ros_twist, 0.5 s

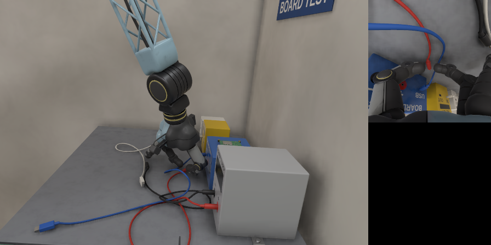R 850 -135 13, 34 14 -93, -25 97 6, 17, tips 0 -21 158, 30 124 157, 0 19 160, -30 125 157. Camera 413 -744 378, 55 79 -29, 83 -55 7

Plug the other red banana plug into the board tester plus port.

twist: {linear: {x: 0.003, y: 0.001, z: -0.006}, angular: {x: 0.00, y: 0.00, z: 0.00}}
gripper: {position: 0.018}
thumb: {thumb_x: 0.000, thumb_y: 0.000, thumb_z: 0.000}
index: {index_x: 0.000, index_y: 0.000, index_z: 0.000}
middle: {middle_x: 0.000, middle_y: 0.000, middle_z: 0.000}
ring: {ring_x: 0.000, ring_y: 0.000, ring_z: 0.000}
